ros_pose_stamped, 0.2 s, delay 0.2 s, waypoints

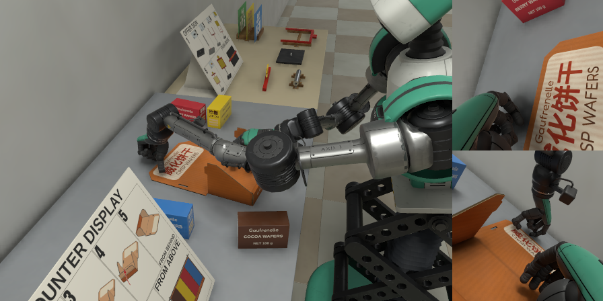R 458 9 25, 38 3 -93, 92 5 38, 26, tips 15 27 124, 21 69 125, 4 69 126, -13 69 122, -27 71 109. L 698 38 0, 7 15 -99, -57 81 8, 29, tips 16 -16 107, 16 -77 108, 6 -44 74, -10 -41 66, -21 -39 60. Base. Camera 271 911 683, 21 -81 -55, -97 -24 -1
right_pose: {position: {x: 0.4580, y: 0.0093, z: 0.0252}, orientation: {x: 0.674, y: 0.713, z: 0.143, w: 0.130}}
right_gripper: {position: 0.0264}
right_thumb: {thumb_x: 0.0153, thumb_y: 0.0271, thumb_z: 0.1244}
right_index: {index_x: 0.0211, index_y: 0.0685, index_z: 0.1254}
right_middle: {middle_x: 0.0038, middle_y: 0.0685, middle_z: 0.1256}
right_ring: {ring_x: -0.0125, ring_y: 0.0690, ring_z: 0.1217}
right_little: {little_x: -0.0272, little_y: 0.0707, little_z: 0.1090}
left_pose: {position: {x: 0.6985, y: 0.0379, z: -0.0004}, orientation: {x: -0.298, y: 0.951, z: 0.061, w: 0.057}}
left_gripper: {position: 0.0290}
left_thumb: {thumb_x: 0.0161, thumb_y: -0.0165, thumb_z: 0.1068}
left_index: {index_x: 0.0160, index_y: -0.0773, index_z: 0.1077}
left_middle: {middle_x: 0.0061, middle_y: -0.0437, middle_z: 0.0743}
left_ring: {ring_x: -0.0096, ring_y: -0.0405, ring_z: 0.0658}
left_little: {little_x: -0.0210, little_y: -0.0391, little_z: 0.0596}
base: {forward: 0.0000, left: 0.0000, turn_left: 0.000}

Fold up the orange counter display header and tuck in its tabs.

right_pose: {position: {x: 0.4579, y: 0.0086, z: 0.0112}, orientation: {x: 0.674, y: 0.714, z: 0.137, w: 0.131}}
right_gripper: {position: 0.0520}
right_thumb: {thumb_x: 0.0152, thumb_y: 0.0014, thumb_z: 0.1250}
right_index: {index_x: 0.0211, index_y: 0.0686, index_z: 0.1254}
right_middle: {middle_x: 0.0038, middle_y: 0.0688, middle_z: 0.1257}
right_ring: {ring_x: -0.0125, ring_y: 0.0687, ring_z: 0.1217}
right_little: {little_x: -0.0273, little_y: 0.0705, little_z: 0.1090}
left_pose: {position: {x: 0.6948, y: 0.0382, z: -0.0039}, orientation: {x: -0.303, y: 0.949, z: 0.060, w: 0.056}}
left_gripper: {position: 0.0293}
left_thumb: {thumb_x: 0.0160, thumb_y: -0.0164, thumb_z: 0.1068}
left_index: {index_x: 0.0157, index_y: -0.0778, index_z: 0.1079}
left_middle: {middle_x: 0.0057, middle_y: -0.0439, middle_z: 0.0747}
left_ring: {ring_x: -0.0097, ring_y: -0.0408, ring_z: 0.0659}
left_little: {little_x: -0.0212, little_y: -0.0383, little_z: 0.0597}
base: {forward: 0.0000, left: -0.0001, turn_left: -0.001}
